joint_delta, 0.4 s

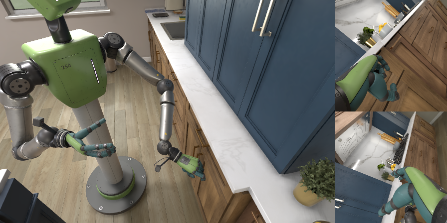R joints -4 21 -5 140 35 -37 96, 463 -112 401, 39 90 17, 92 -38 -11, 96, tips 15 -12 123, 21 106 124, 4 106 125, -13 107 122, -28 104 102. L joints 55 21 -92 66 -20 -58 99, 712 141 50, 54 22 -81, -83 -2 -56, 25, tips 17 -19 106, 16 -74 108, 6 -44 74, -10 -40 66, -22 -39 59. Camera 900 -269 866, -51 54 -67, 74 68 -1

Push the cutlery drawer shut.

done
